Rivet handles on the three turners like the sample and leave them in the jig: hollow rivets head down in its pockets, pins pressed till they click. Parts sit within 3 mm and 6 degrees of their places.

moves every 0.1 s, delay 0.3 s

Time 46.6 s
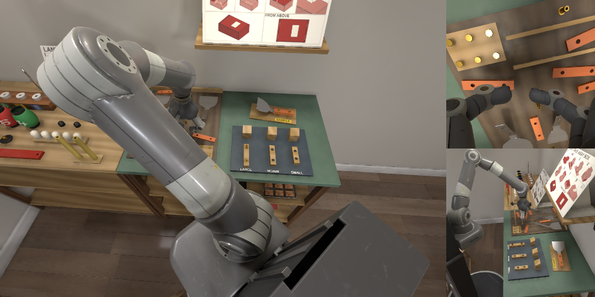C555 R458672396493600502404492526024t500475658i530622660m500523660r470625656e454546315 E460556

R484499504500482501500e500502505
R485500505500482501500
R484501504500481500500r500499501
R483500504500482500500
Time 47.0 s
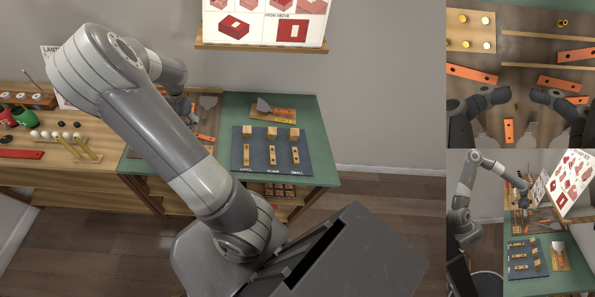C555 R450672398492600499400492494024t500475658i530622660m500523660r470625656e455547317 E460556

R481500505500482501500
R479500506500482501500
R480501506500482500500
R480501505500481500500e496508507
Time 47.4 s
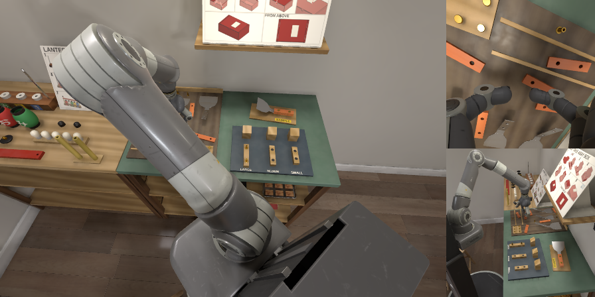C555 R443672400492600497405492470024t500475658i530622660m500523660r470624657e455548321 E460556

R482502505500482501500e496507507
R485503504500482501500e498506508
R488503504500482501500
R489504503500481500500
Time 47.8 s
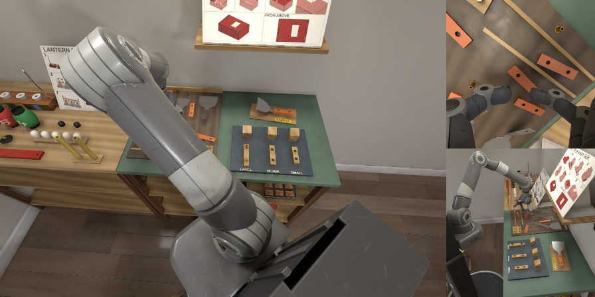C555 R434673402493600495418491444024t500475658i530622660m500523660r470624657e454551324 E460556

R491505502500481500500
R493506502500482501500
R496505502500482501500
R497507501500482500500
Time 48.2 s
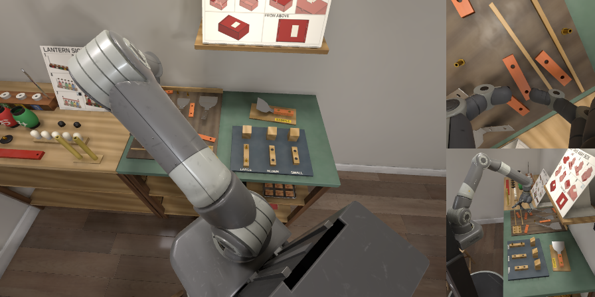C555 R429675404495600493437491422024t500475658i530622660m500523660r470624657e454554327 E460556

R498511500500482500500e507503511
R499514500500483500500e511503514
R501514501500487500500e509503513
R500512500500492500500e505503510
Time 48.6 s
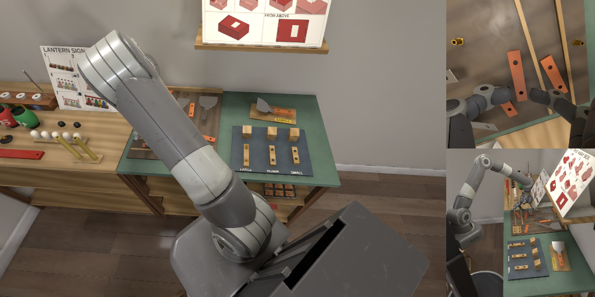C555 R428679404497600491465491407024t500475658i530622660m500523660r470624657e456555332 E460556

R499507499500496501500e502502505
Re501500501
R501499500
hold
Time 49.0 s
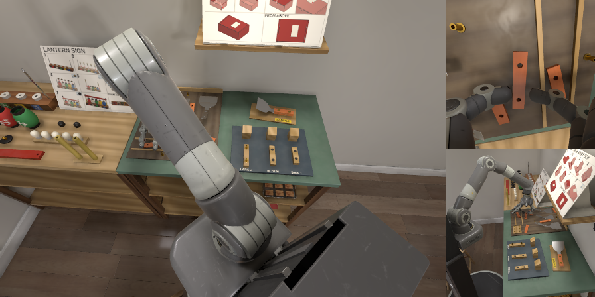C555 R428684404498600491475490404024t500475658i530622660m500523660r470624657e458556336 E460556

R500501500
R500507500e502503505
R500513500e505504509
R500514500e505505510
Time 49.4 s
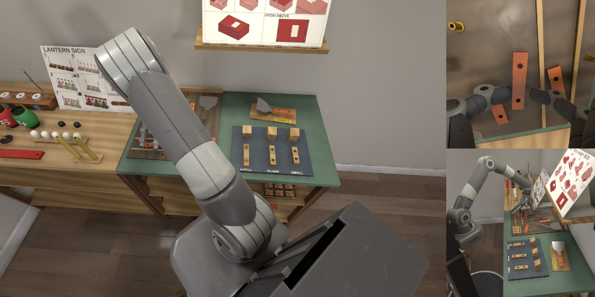C555 R428684404497600491475490404024t500475658i530622660m500523660r470624657e458556336 E460556

R500512500e504504508
Re502503504
R500502500
hold
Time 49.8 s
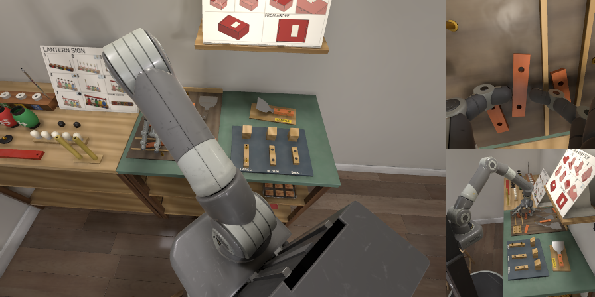C555 R428690404497600491475490404024t500475658i530622660m500523660r470624657e460558340 E460556

Rt500504500i500503497m500496500
Rt500505500m500495500
Rm500495500
Rt500504500m500495500
Rt500499499i500503497m500498499
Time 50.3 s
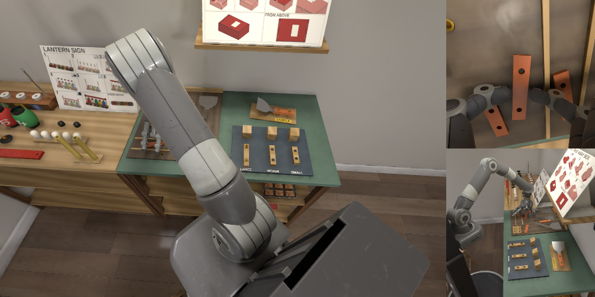C555 R428689404497600491475490404019t500477658i530621660m500520660r470624657e460558340 E460556

Rt500500499i500501499m500497498r500495505
Ri500499501r500493506
Rt500502499i500499501m500497499r500493506
Ri500499501r500495504
Rr500496503
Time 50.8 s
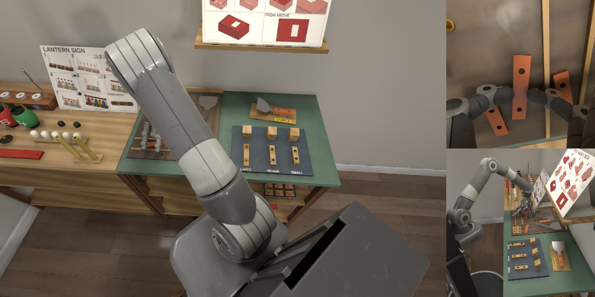C555 R428689404497600491475490404016t500478658i530619662m500518660r470622659e460558340 E460556

Ri500498501
R500499500r500497502
R500493500500501500500e505495501
R500487500500504500500i500496503r500497502e510491500
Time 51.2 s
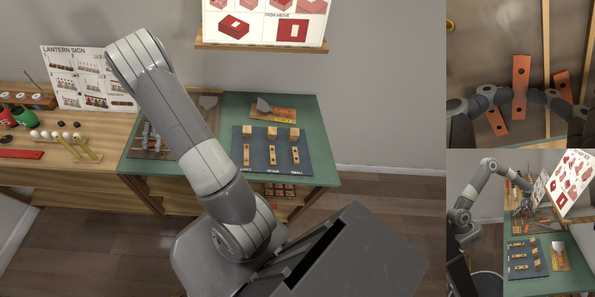C555 R428689404497600491475490404016t500478657i530617663m500518660r470615665e460558340 E460556

R500483500500510500500i500494504r500497502e508490496
R500483499500516500500
R500484499500518499500
R501485500500518499500
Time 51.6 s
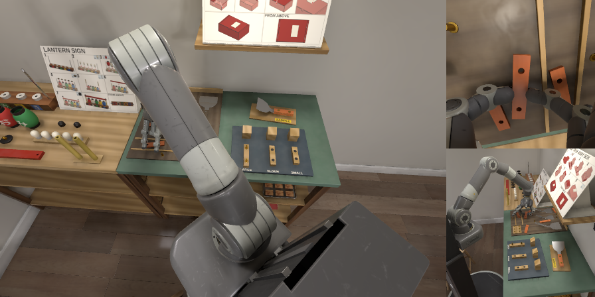C555 R428684404496600491465490407016t500478658i530612667m500517660r470612667e463555339 E460556

R501487500500518500500
R502489499500518500500
R504491499500518500500
R506492498500519500500
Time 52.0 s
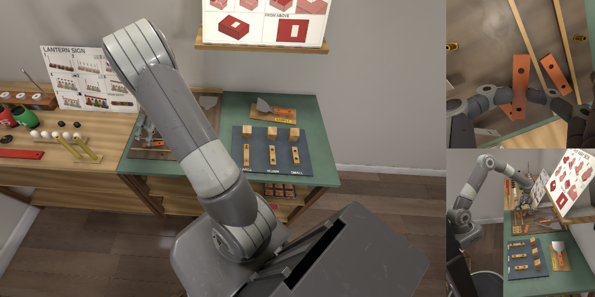C555 R428678404495600492443491418016t500478658i530610668m500517660r470611668e463552335 E460556

R508493498500519500500
R509494497500518500500
R511495496500518500500
R512496495500518499500
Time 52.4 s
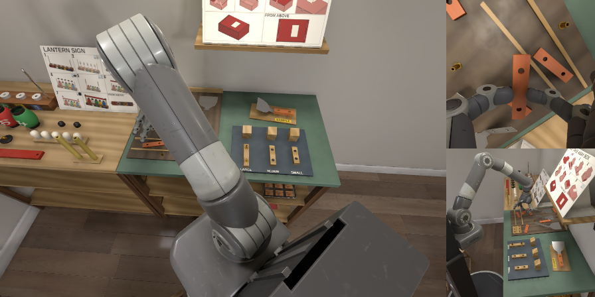C555 R430675403493600494422491438016t500478658i530610668m500517660r470611668e464549332 E460556

R515496496500518499500e499494489
R516497495500518500500
R517498494500519500500
R518499494500518500500
